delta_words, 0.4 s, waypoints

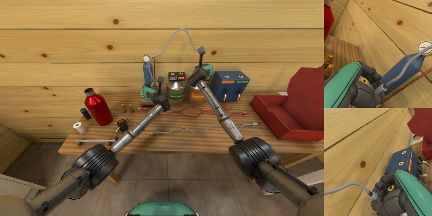R 220 267 625, -16 27 95, 99 3 16, 13, tips 14 34 124, 23 61 125, 6 61 125, -10 43 56, -22 42 51. L -62 366 580, 17 25 95, 99 -4 -16, 13, tips 14 -33 124, 24 -61 125, 6 -62 125, -10 -43 56, -22 -42 51. Base. Head 0 38. Camera 524, 0 69 72, 100 0 0

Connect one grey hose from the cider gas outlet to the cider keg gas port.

R down 7 near 1 tipaway 1 close 12t503525490i498487495m499488495r500500500l500500500 L down 8 close 12t502483494i498509497m500508497r500500500l500500500 B500500500 E503497
